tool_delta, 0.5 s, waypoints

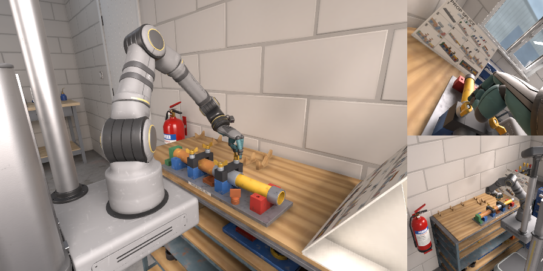R 110 276 675, 18 96 -20, 44 -27 -86, 0, tips 18 37 67, 15 39 104, 5 37 63. Base. Camera 411, -1 28 96, 100 4 0

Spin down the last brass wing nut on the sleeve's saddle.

R482478493500500500500t500500500i499507501m500500500 B500500500
